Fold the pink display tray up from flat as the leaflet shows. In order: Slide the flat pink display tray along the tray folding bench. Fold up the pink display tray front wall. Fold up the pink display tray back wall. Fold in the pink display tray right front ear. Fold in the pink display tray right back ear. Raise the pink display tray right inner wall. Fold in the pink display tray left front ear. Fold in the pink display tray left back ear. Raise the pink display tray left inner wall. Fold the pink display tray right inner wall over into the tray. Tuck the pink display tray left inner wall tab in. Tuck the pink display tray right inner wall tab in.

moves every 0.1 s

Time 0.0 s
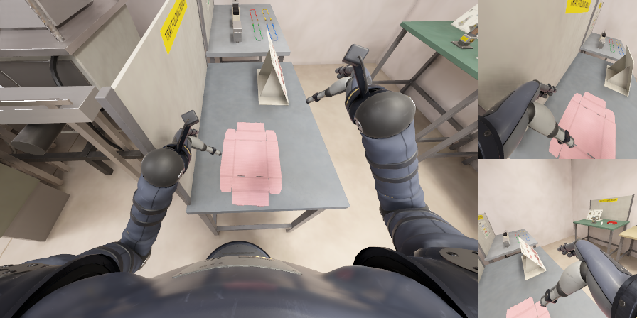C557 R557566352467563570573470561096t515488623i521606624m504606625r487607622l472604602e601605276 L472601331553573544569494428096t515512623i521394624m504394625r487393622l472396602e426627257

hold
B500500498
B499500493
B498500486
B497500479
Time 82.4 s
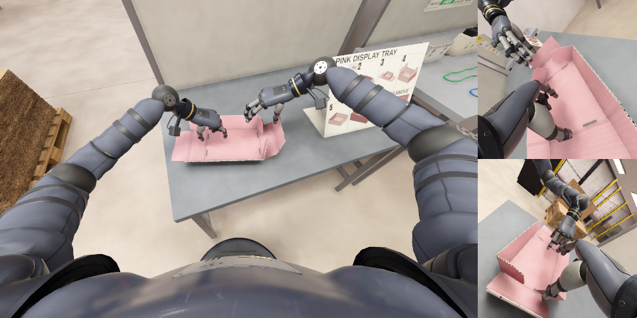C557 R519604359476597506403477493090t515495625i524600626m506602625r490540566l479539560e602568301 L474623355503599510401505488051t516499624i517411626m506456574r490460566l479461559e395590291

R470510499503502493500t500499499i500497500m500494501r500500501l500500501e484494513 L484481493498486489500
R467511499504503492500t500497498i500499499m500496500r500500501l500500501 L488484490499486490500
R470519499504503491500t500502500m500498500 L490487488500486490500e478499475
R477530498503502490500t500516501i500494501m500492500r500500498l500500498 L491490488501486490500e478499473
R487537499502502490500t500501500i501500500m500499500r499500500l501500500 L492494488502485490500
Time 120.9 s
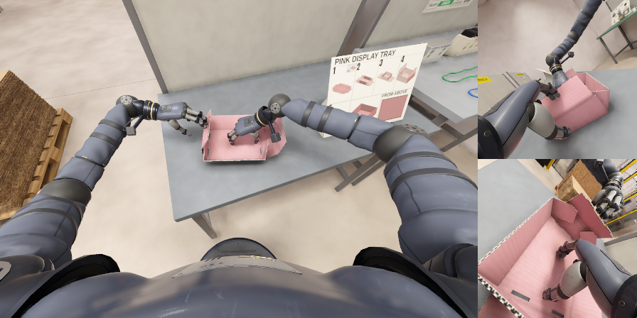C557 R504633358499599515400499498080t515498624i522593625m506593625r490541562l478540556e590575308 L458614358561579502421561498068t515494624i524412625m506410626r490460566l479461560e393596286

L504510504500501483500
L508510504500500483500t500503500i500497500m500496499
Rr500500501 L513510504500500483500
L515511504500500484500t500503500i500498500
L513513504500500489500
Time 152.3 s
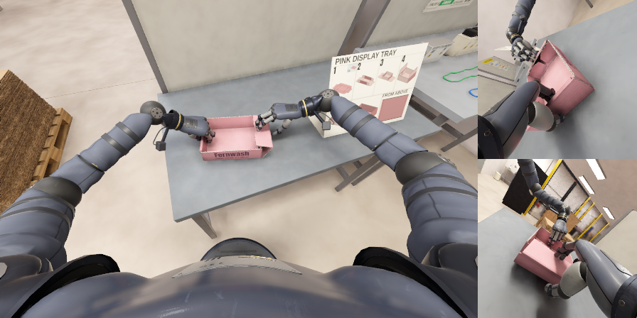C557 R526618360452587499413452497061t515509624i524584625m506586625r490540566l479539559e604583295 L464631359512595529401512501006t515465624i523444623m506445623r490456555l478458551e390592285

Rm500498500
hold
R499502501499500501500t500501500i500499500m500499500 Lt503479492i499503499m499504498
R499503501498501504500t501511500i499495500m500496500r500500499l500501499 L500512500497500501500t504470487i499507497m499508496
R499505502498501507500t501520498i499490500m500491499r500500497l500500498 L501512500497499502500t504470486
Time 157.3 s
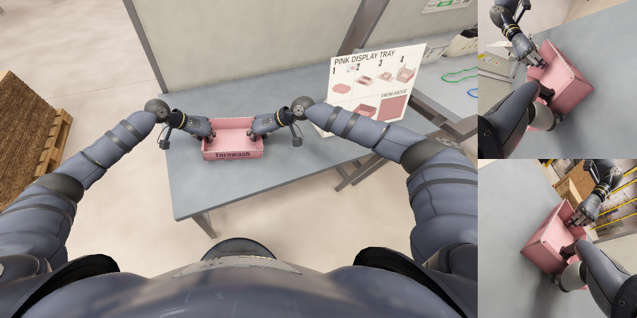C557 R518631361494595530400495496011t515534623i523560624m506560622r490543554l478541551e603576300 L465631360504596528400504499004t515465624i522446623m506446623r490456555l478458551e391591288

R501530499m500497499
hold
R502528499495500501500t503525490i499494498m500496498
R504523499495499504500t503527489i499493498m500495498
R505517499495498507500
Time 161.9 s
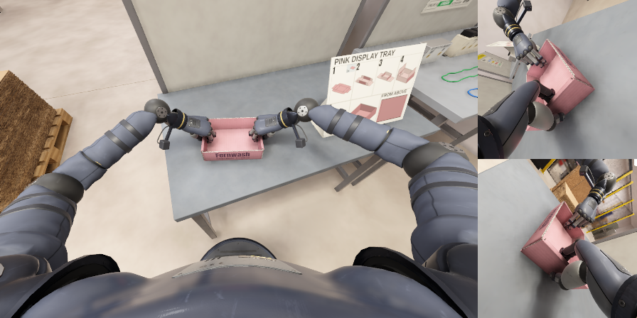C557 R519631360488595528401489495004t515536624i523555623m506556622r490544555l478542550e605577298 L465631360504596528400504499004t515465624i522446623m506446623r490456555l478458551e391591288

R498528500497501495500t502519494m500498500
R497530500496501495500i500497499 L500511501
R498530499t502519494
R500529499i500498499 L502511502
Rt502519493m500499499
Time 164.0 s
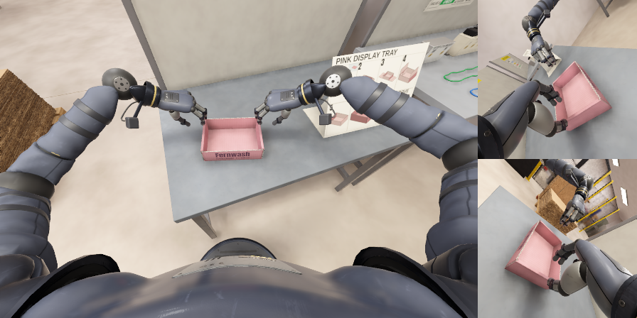C557 R524602355480595522402479503037t515521624i524573625m506573625r490541563l479539557e615565290 L460602354519595524403521492037t515480624i524427625m506427626r490461564l478461559e381582282

R522483480494513508500t500497500i500503500m500503500r500500502 L480483479494487492500t500503500i500497500m500497499r500499501
R520488482494513507500l500500501 L481488481494488493500
R512494488496508504500r500499501 L489494488496493496500t500501500r500500501
Rr500499501 L497499496
hold
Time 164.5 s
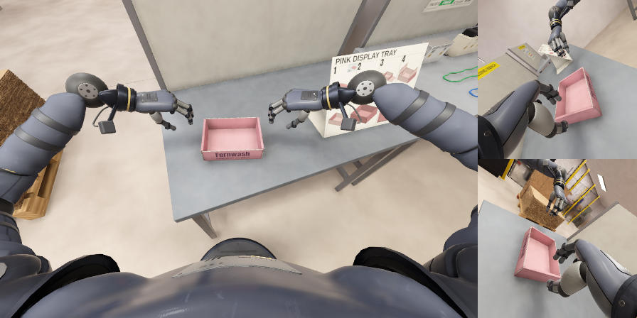C557 R532595347473594519408469525044t515517624i524576625m506576625r490541565l478539559e624562279 L452595345526595519409530472044t515482624i524424625m506424625r490460566l478460560e372578271

L500502502500500500500
hold
hold
hold
R500500500 L500500499
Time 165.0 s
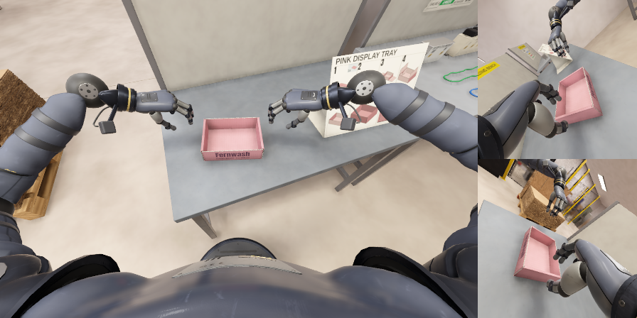C557 R532595347473594519408469524044t515517624i524576625m506576625r490540566l478539559e624562279 L452595345526595519409530472044t515482624i524424625m506424625r490460566l478460560e372578271

R500499499 L500499498
R501498498 L499498497
hold
hold
hold
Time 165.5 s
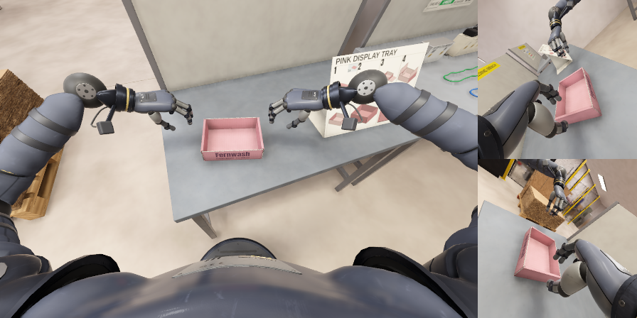C557 R533594346473594519408469524044t515517624i524576625m506576625r490540566l478539559e624562279 L452594345526595519409530472044t515482624i524424625m506424625r490460566l478460560e372578270

hold
hold
hold
hold
hold
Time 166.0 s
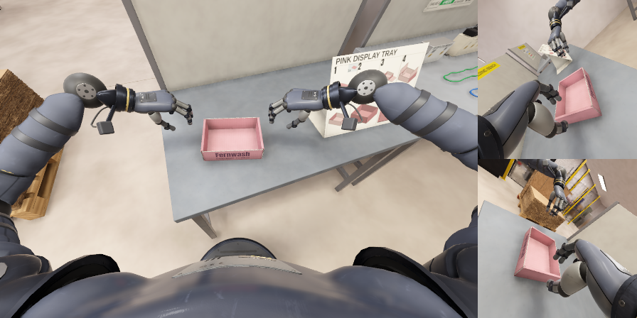C557 R533594346473594519408469524044t515517624i524576625m506576625r490540566l478539559e624562278 L452594344526595519409530472044t515482624i524424625m506424625r490460566l478460560e372578270

hold
hold
hold
hold
hold
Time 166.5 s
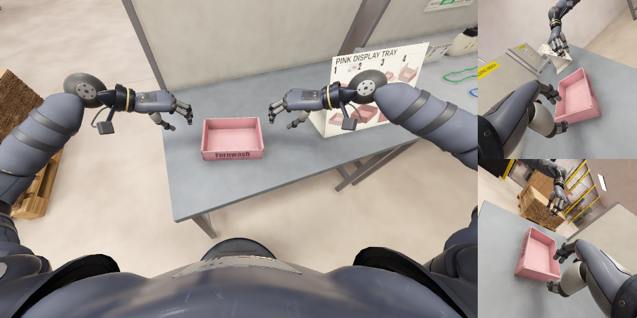C557 R533594346473595519408469524044t515517624i524576625m506576625r490540566l478539559e624562278 L452594344526595519409530472044t515482624i524424625m506424625r490460566l478460560e372578270

done
